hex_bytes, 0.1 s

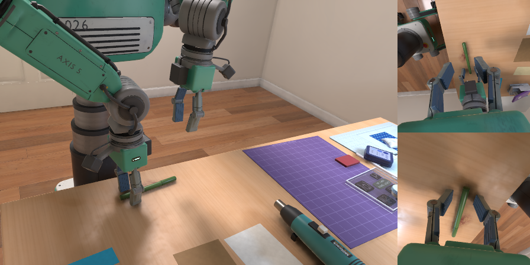R -100 449 535, 4 100 3, -61 0 79, 40. L 3 306 615, -7 100 -5, 61 0 -79, 40. Camera 1213, 5 47 88, 99 -11 0

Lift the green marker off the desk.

800800800800800800FFF800800800800800800A85
